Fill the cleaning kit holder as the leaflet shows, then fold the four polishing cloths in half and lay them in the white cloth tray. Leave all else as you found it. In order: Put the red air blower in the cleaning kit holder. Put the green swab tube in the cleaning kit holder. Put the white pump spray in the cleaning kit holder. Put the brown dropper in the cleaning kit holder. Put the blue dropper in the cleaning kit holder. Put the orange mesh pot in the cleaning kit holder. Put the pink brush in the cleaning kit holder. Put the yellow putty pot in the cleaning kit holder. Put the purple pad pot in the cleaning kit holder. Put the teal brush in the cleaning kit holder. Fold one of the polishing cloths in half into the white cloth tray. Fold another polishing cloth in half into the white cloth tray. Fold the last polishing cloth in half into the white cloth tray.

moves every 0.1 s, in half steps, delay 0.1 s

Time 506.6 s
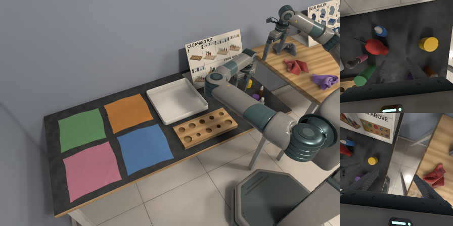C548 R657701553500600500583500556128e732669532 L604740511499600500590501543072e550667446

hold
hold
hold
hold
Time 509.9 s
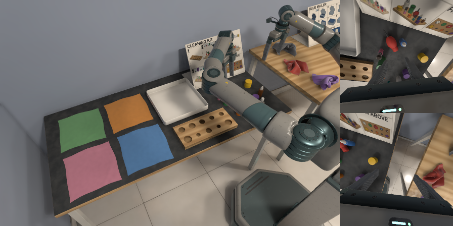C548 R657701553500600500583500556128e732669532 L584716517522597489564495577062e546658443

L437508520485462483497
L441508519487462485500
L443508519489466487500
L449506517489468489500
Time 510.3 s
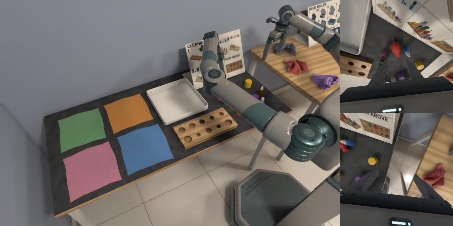C548 R657701553500600500583500556128e732669532 L573718522535593487543497590059e549661445

L455506515491472488500
L463504512491476490500
L470504508494480492500
L478502503496486494500
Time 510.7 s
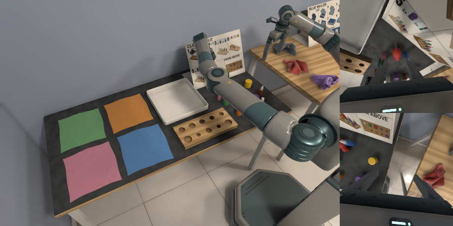C548 R657701553500600500583500556128e732669532 L567719524542590487531499595059e553661448

L486500499
L492498496500494498500
L498498496500498500500
L500498494
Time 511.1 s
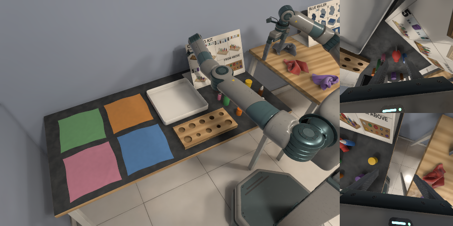C548 R657701553500600500583500556128e732669532 L564719526546588488525500597059e558661451

hold
hold
hold
hold
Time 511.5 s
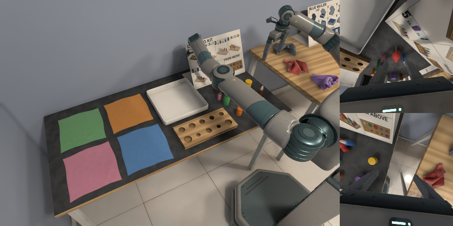C548 R657701553500600500583500556128e732669532 L563719526546588488524500597059e559661452

L504500492
L506504492
L510512491
L511520489
L517528489
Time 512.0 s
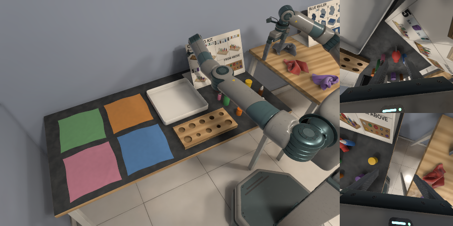C548 R657701553500600500583500556128e732669532 L564720526545588488524500597059e558662451

L519534487
L523540487
L525544487
L527550486
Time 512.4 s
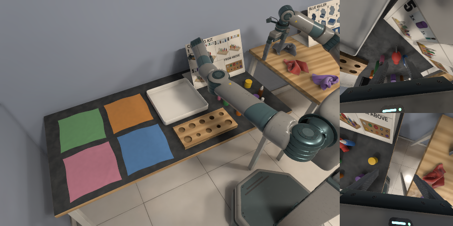C548 R657701553500600500583500556128e732669532 L567726525545588488524500597059e554665449

L529552488
L527550488
L527550488
L525546489
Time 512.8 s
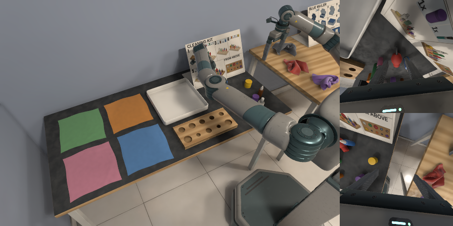C548 R657701553500600500583500556128e732669532 L571735524545588488524501597059e551671446

L523544489
L520536491
L516530491
L512522493
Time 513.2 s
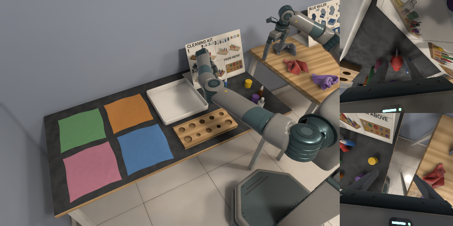C548 R657701553500600500583500556128e732669532 L575741523545588488524500597059e550676445

L508514494
L506506496
L504502496
hold
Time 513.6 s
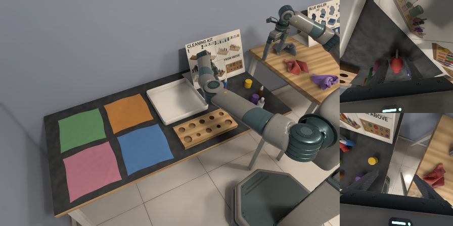C548 R657701553500600500583500556128e732669532 L576744522546588488524500597059e550678444

hold
hold
L500498496500500500496
hold
L500498496500500500496
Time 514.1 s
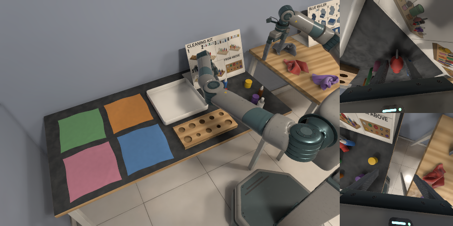C548 R657701553500600500583500556128e732669532 L576744522546588488524500597055e550678444

hold
L500496496500500500496
hold
L500496496502500500496
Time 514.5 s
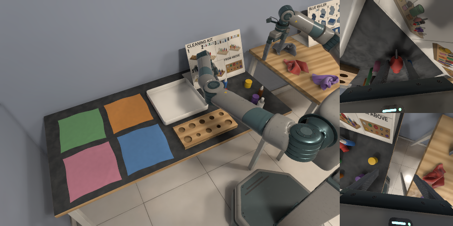C548 R657701553500600500583500556128e732669532 L576744522545588488524501597048e550678444

L502498496
L500498496500500500496
L500498496500500500505
hold
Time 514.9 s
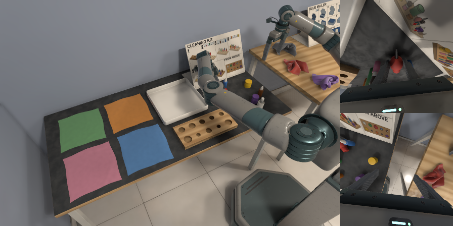C548 R657701553500600500583500556128e732669532 L576744522546588488524500597047e550678444

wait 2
L502488496
L502478496
L502458494
L502438494
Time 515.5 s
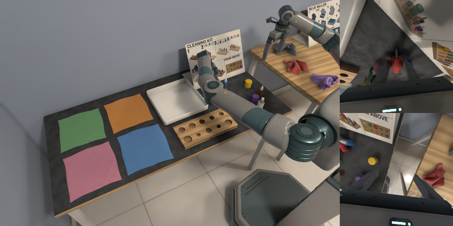C548 R657701553500600500583500556128e732669532 L576743522545588488524500597047e549677444

L504418492
L504404492
L504396492
L504392492
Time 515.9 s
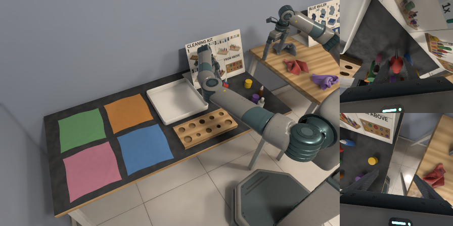C548 R657701553500600500583500556128e732669532 L577733521545588489524500597047e547672443

L503400490
L503410490
L501430490e500458504
L501450490502500500500
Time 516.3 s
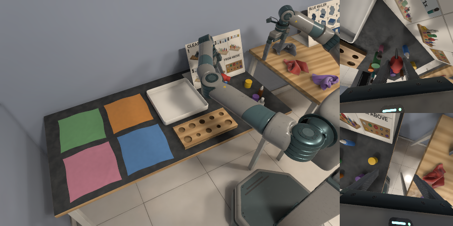C548 R657701553500600500583500556128e732669532 L577717521545589489524500597047e546664443

L497470488504502502500
L493486484506504504500
L489494481508506506500
L487498477510508507500
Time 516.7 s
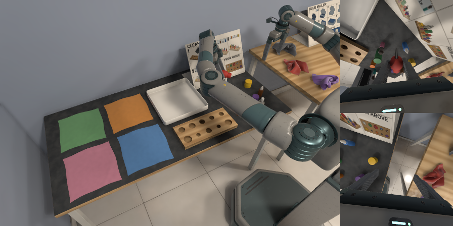C548 R657701553500600500583500556128e732668532 L577711519544589490525499597047e543659441

L484498473513510509500
L482498467515512509500
L482498463519514511500
L478498459521516513500
